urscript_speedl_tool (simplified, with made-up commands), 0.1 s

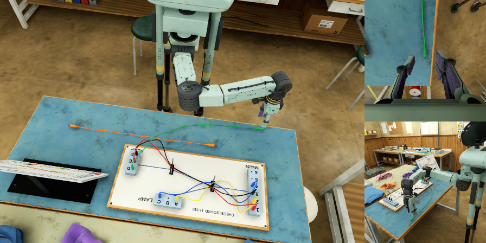R 437 975 715, 4 100 0, 12 0 99, 49. Base. Camera 1860, 4 82 58, 100 -5 0

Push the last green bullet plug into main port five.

speedl(in_tool([0.021, -0.004, 0.158, 0.00, -0.24, 0.00]), a=5)
rq_move(215)
set_base([0.000, 0.000, 0.00])
